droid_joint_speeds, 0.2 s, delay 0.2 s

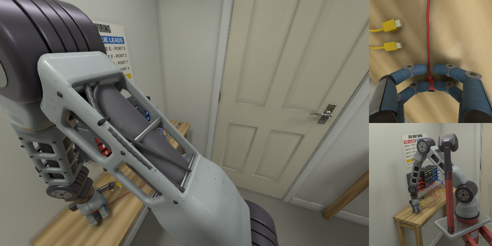R joints -30 38 121 -28 17 -121, 718 213 824, 15 -7 -99, -99 4 -16, 10, tips 19 -13 131, 18 12 131, -18 14 131, -18 -10 128. Torso joints 419. Base. Camera 276 131 1414, 65 -56 -51, -65 -76 0

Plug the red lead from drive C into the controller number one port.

[0.02, 0.03, -0.06, 0.08, 0.04, -0.22, 0.92, 0.000, 0.000, 0.000, 0.000, 0.000, 0.000, 0.000, 0.000, 0.000, 0.000, -0.007, 0.002, 0.000, 0.000, 0.000, 0.00]
